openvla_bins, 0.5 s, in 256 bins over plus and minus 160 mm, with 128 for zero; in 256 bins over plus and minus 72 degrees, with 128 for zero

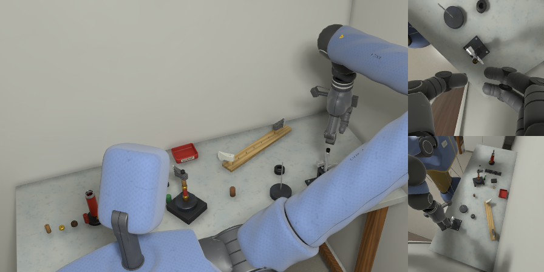R 399 -4 1504, 6 77 64, 46 -59 67, 25, tips 0 -25 158, 15 22 160, -15 22 160. Base. Camera 1211, -5 -77 -64

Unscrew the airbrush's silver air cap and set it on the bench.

128 132 131 128 134 133 41 128 127 129 128 129 129 128 129 129 128 128 128
